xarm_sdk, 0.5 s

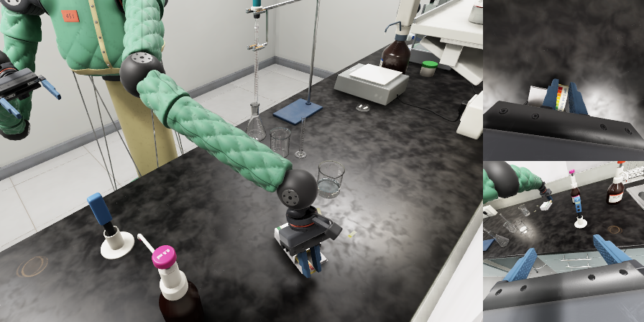R 576 0 1142, 49 75 -44, 82 -57 -7, 110. L 955 767 883, 34 18 -92, 48 -88 0, 20. Camera 1360 645 1530, -78 -5 -62, -3 100 -5
right.set_servo_cartesian([575.8, -0.3, 1142.3, -171.0, -63.6, 46.8])
right.set_gripper_position(850)
left.set_servo_cartesian([955.0, 767.4, 883.0, -180.0, -22.7, 28.4])
left.set_gripper_position(157)

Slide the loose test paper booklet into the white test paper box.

right.set_servo_cartesian([575.8, -0.2, 1142.4, -171.1, -63.7, 46.8])
left.set_servo_cartesian([928.5, 754.1, 876.2, -180.0, -20.3, 28.3])
left.set_gripper_position(136)
